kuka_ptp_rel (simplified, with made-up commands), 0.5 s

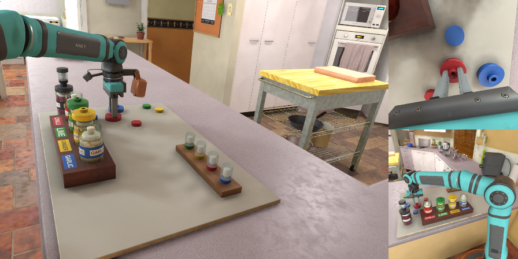R joints -45 6 96 0 79 41, 524 459 40, 0 0 -100, -7 100 0, 20. Camera 345 -563 432, 42 82 -40, 90 -42 9

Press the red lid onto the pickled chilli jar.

PTP_REL {A1 -0.04, A2 -0.21, A3 -2.93, A4 0.00, A5 3.13, A6 0.03}
GRIP(0.0)
